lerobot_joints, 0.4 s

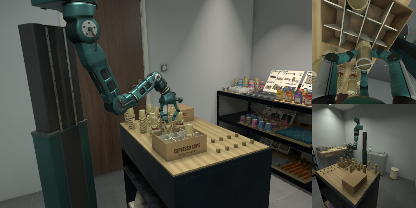R joints -70 15 103 -18 -83 -154, 262 391 181, -1 0 -100, -77 -64 1, 37, tips 0 -27 152, 23 13 152, -23 13 152. Torso joints 826. Base. Camera 725 -701 534, -43 88 -22, 90 43 -5
{"j1.pos": -69.5, "j2.pos": 15.1, "j3.pos": 102.9, "j4.pos": -18.5, "j5.pos": -82.9, "j6.pos": -153.5, "grip.pos": 25, "thumb_x.pos": 0.0, "thumb_y.pos": -26.7, "thumb_z.pos": 151.7, "index_x.pos": 23.3, "index_y.pos": 13.5, "index_z.pos": 152.0, "middle_x.pos": -23.0, "middle_y.pos": 13.3, "middle_z.pos": 151.8, "t1.pos": 826.3, "forward.pos": 0.0, "left.pos": 0.0, "turn_left.pos": 0.0}

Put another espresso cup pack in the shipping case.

{"j1.pos": -69.5, "j2.pos": 13.6, "j3.pos": 99.6, "j4.pos": -18.7, "j5.pos": -77.9, "j6.pos": -151.8, "grip.pos": 15, "thumb_x.pos": 0.0, "thumb_y.pos": -15.4, "thumb_z.pos": 147.4, "index_x.pos": 8.0, "index_y.pos": 5.3, "index_z.pos": 145.7, "middle_x.pos": -7.4, "middle_y.pos": 3.5, "middle_z.pos": 144.8, "t1.pos": 826.3, "forward.pos": 0.0, "left.pos": 0.0, "turn_left.pos": 0.0}
